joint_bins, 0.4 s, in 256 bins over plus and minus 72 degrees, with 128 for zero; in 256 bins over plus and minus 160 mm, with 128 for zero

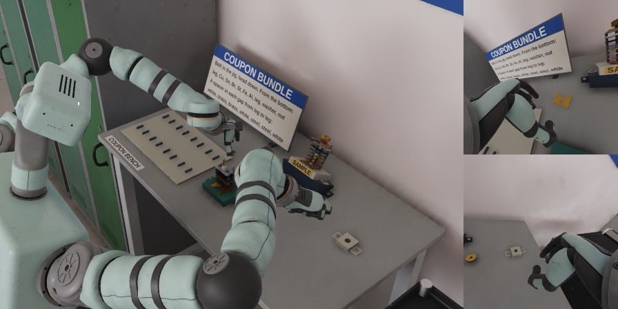R joints 149 92 -120 120 -131 84 -89, 570 -309 156, 29 24 -93, 65 -76 0, 10, tips 14 23 90, 14 56 92, 5 36 62. L joints 136 39 -115 88 -119 77 -75, 655 50 78, 18 -22 -96, -75 -66 1, 33, tips 13 -8 93, 12 -71 93, 6 -36 62. Torso joints 120. Base. Camera -45 -854 937, 48 63 -61, 80 -60 0

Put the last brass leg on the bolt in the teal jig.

128 128 128 128 128 128 128 33 128 128 128 128 128 128 128 128 128 122 113 125 106 131 140 139 106 128 128 128 128 128 128 128 128 128 128 128 128 128
